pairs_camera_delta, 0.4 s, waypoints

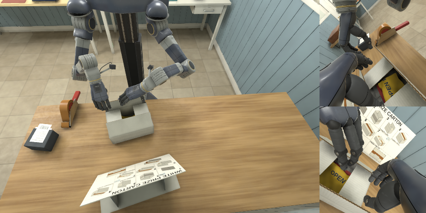R -286 -16 849, 1 53 85, 32 80 -50, 32, tips 15 23 124, 21 70 125, 4 70 126, -12 70 121, -27 72 109. L -150 -35 859, -16 56 81, 98 0 20, 96, tips 15 12 123, 21 -105 124, 4 -106 125, -12 -107 122, -28 -103 103. Base. Camera 1745, 3 -54 -84

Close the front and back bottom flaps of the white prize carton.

R: position x=+1 y=-14 z=+41 rotation rx=-0.4 ry=-1.7 rz=+1.5 thumb thumb_x=+0 thumb_y=+0 thumb_z=+0 middle middle_x=+0 middle_y=+0 middle_z=+0 ring ring_x=+0 ring_y=+0 ring_z=+0 little little_x=+0 little_y=+0 little_z=+0 | L: position x=+37 y=-18 z=+22 rotation rx=-0.5 ry=-8.1 rz=-2.3 grip=-1 thumb thumb_x=+0 thumb_y=+0 thumb_z=+0 index index_x=+0 index_y=+0 index_z=+0 middle middle_x=+0 middle_y=+1 middle_z=+0 ring ring_x=+0 ring_y=+0 ring_z=+0 little little_x=+0 little_y=-1 little_z=+0 | base forward=+0 left=+0 turn_left=+0.0
